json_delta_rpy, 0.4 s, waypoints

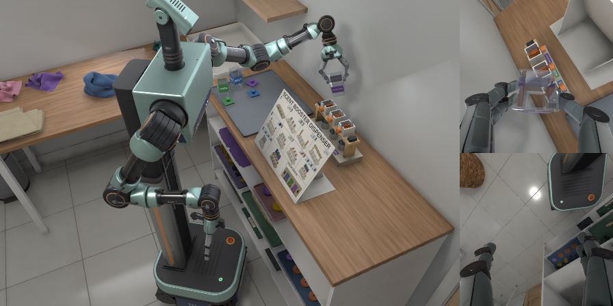R 206 -279 40, 0 -11 -99, 9 99 -11, 126, tips 0 -75 146, 12 74 147, -12 74 147. L 593 451 313, 29 -38 -88, -95 -7 -29, 50, tips 0 34 145, 12 -34 147, -12 -33 147. Base. Camera 510 -1037 1315, -19 68 -71, 97 22 -6

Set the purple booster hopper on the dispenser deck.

{"right": {"position": {"x": -0.1, "y": -0.5, "z": -0.1}, "index": {"index_x": 0.0, "index_y": -0.1, "index_z": 0.0}, "middle": {"middle_x": 0.0, "middle_y": -0.1, "middle_z": 0.0}}, "left": {"position": {"x": 58.2, "y": -100.3, "z": 1.5}, "rotation": {"roll": -18.0, "pitch": 9.2, "yaw": 17.2}, "grip": 0.28, "thumb": {"thumb_x": 0.0, "thumb_y": -24.6, "thumb_z": -6.9}, "index": {"index_x": 0.0, "index_y": 19.7, "index_z": -4.1}, "middle": {"middle_x": 0.0, "middle_y": 19.7, "middle_z": -4.3}}}
